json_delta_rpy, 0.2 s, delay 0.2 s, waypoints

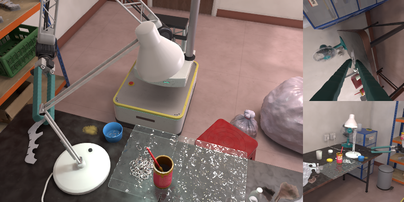R 886 -258 748, 85 49 -18, -42 44 -80, 18. Camera 1424 399 1578, -66 -21 -72, -30 95 0

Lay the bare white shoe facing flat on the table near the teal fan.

{"arm": {"position": {"x": -15.6, "y": 20.8, "z": 1.2}, "rotation": {"roll": 4.6, "pitch": 2.9, "yaw": 0.1}}}
